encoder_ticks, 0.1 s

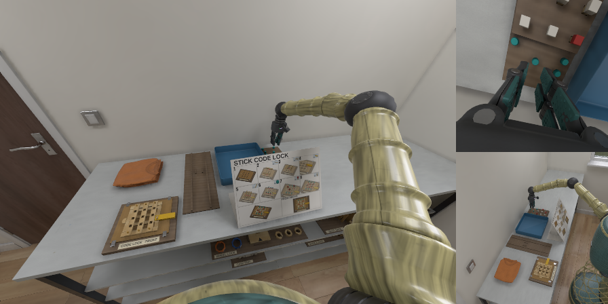R joints 115 41 31 60 -50 -68 5, 900 -575 931, -1 1 -100, 8 100 1, 23. Torso joints 637. Base. Camera 135 -25 1500, 77 -21 -60, -27 -96 0
3356,2518,2406,2728,1481,1276,2101,23,637,0,0,2048

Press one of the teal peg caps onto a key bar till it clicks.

3341,2516,2404,2720,1482,1290,2096,23,637,0,0,2048
